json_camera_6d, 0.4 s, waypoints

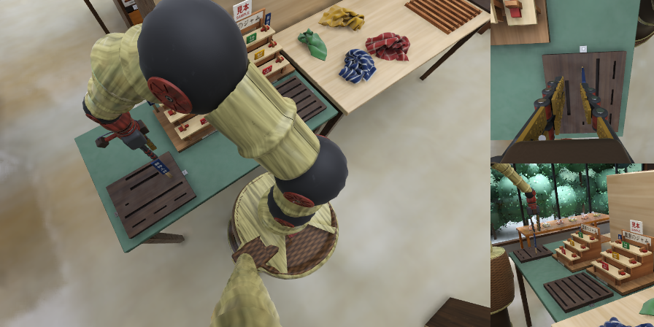R -352 -43 763, -1 35 94, 57 77 -29, 26. Base. Camera 911, 0 -36 -93
{"arm": {"position": [-0.352, -0.043, 0.763], "rotation": [0.823, -0.529, 0.206, 0.568, 0.772, -0.287], "gripper": 0.026}, "base": [0.000, 0.000, 0.000]}

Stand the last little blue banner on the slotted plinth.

{"arm": {"position": [-0.346, -0.020, 0.757], "rotation": [0.825, -0.527, 0.206, 0.566, 0.767, -0.304], "gripper": 0.026}, "base": [0.000, 0.000, 0.000]}
